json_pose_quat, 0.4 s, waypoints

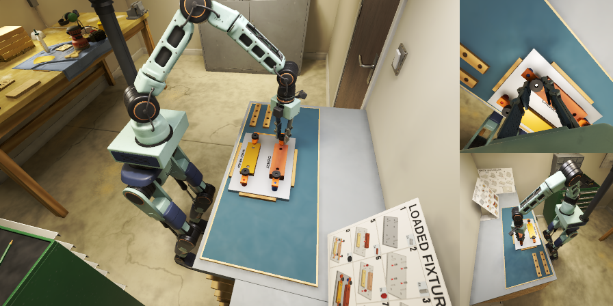R 517 169 88, 1 1 -100, 85 -52 0, 30. Base. Camera 550 -608 786, -23 66 -72, 96 25 -8
{"arm": {"position": [0.517, 0.169, 0.088], "rotation": [0.004, -0.873, -0.488, -0.007], "gripper": 0.030}, "base": [0.000, 0.000, 0.000]}

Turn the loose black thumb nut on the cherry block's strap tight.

{"arm": {"position": [0.518, 0.167, 0.088], "rotation": [0.002, -0.712, -0.702, -0.005], "gripper": 0.040}}
